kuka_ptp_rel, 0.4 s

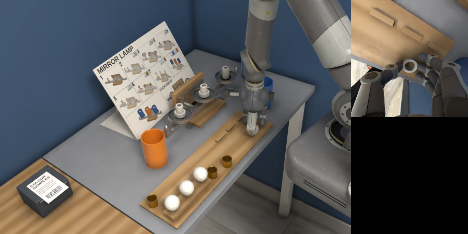R joints -11 32 -21 134 29 20 12, 435 -62 33, 2 -2 -100, 55 -83 3, 36, tips 0 -29 175, 30 28 177, 0 30 178, -30 28 177. Torso joints 814. Base. Camera -240 796 948, 62 -48 -62, -66 -74 -9

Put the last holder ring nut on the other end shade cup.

PTP_REL {A1 -5.40, A2 -5.02, A3 -6.08, A4 0.36, A5 -6.76, A6 5.95, A7 2.34}
GRIP(21.1)
SET_thumb({thumb_x 0.0, thumb_y 2.1, thumb_z -0.1})
SET_index({index_x 0.0, index_y -0.9, index_z 0.0})
SET_middle({middle_x 0.0, middle_y -1.2, middle_z -0.4})
SET_ring({ring_x 0.0, ring_y -1.6, ring_z 0.1})
